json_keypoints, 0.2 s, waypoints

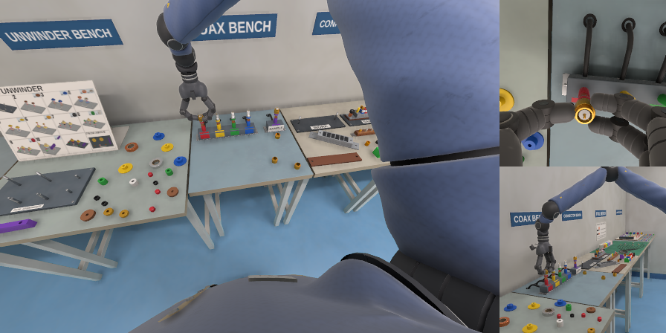R 837 88 106, -1 0 -100, 2 -100 0, 15, tips 0 -20 157, 15 18 160, -15 18 159. Base. Camera 133 -16 564, 63 -12 -77, -18 -98 0
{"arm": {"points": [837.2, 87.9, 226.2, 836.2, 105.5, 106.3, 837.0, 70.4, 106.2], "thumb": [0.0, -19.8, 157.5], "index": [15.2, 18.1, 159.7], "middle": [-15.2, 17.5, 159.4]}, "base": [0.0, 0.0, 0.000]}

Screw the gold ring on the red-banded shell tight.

{"arm": {"points": [837.4, 87.7, 226.0, 841.3, 97.2, 106.0, 832.6, 79.2, 106.0], "thumb": [0.0, -14.4, 154.8], "index": [15.2, 12.2, 156.9], "middle": [-15.2, 13.3, 157.4]}, "base": [-0.1, 0.0, 0.000]}
